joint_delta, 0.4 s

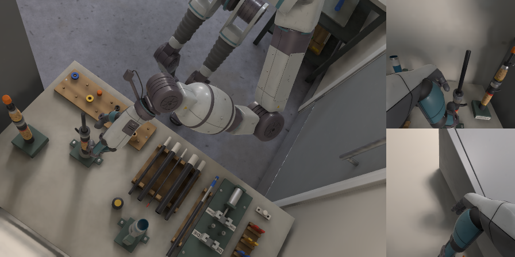R joints 90 62 -21 137 -121 78 -72, 589 -190 1482, 54 72 -43, 84 -48 25, 119, tips 21 -14 152, 30 130 154, 6 130 155. L joints 45 26 -31 122 13 -78 80, 704 55 954, 28 -53 -80, -90 -44 -3, 19, tips 24 -31 133, 25 -87 135, 9 -54 92. Torso joints 486. Camera 930 293 1957, -41 -4 -91, -62 74 25

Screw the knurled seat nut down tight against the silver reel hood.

R500500500500500500500500t500500500 L491500489521486487513501t500501500i500500500m500500500
